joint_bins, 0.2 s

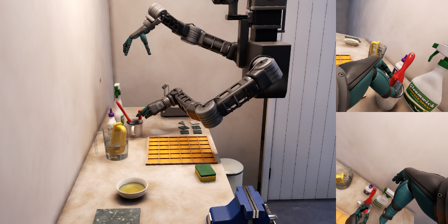R joints 110 9 -78 64 -108 90 -128, 635 18 441, 0 0 -100, 100 4 0, 96, tips 15 -12 123, 21 106 124, 4 106 125, -13 107 122. L joints 56 16 -79 94 -10 -96 154, 633 20 117, 79 -26 -55, -38 -92 -10, 20, tips 16 -23 124, 15 -71 125, 7 -44 66, -10 -41 59. Torso joints 627. Camera 524 1801 702, -2 -95 -31, -100 3 -1

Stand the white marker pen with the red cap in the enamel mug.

128 128 128 128 128 128 128 255 128 128 128 128 128 128 128 128 128 128 128 128 128 128 128 128 128 128 128 55 128 128 128 128 128 128 128 128 133 128 128 131 128
